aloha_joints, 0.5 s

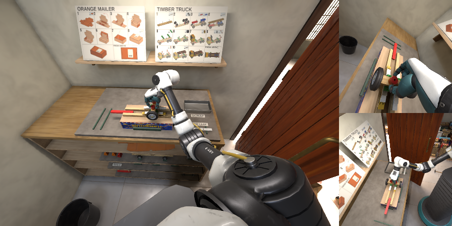R joints 37 15 90 38 -97 -32, 572 -254 186, -1 0 -100, 75 66 0, 17, tips 15 25 124, 16 67 126, 6 45 63, -10 42 56, -22 41 51. Torso joints 445. Base. Head -33 46. Camera 62 -48 689, 58 -37 -72, -54 -84 0
[0.654, 0.258, 1.572, 0.665, -1.701, -0.555, 0.17, 0.015, 0.025, 0.124, 0.016, 0.067, 0.126, 0.006, 0.045, 0.063, -0.010, 0.042, 0.056, -0.022, 0.041, 0.051, 0.445, 0.000, 0.000, 0.000, -0.567, 0.800]

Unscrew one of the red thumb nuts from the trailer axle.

[0.584, -0.050, 1.614, -0.300, -1.599, 0.342, 0.19, 0.015, 0.024, 0.124, 0.015, 0.069, 0.126, 0.006, 0.044, 0.073, -0.010, 0.040, 0.064, -0.022, 0.040, 0.057, 0.445, 0.000, 0.000, 0.000, -0.566, 0.800]
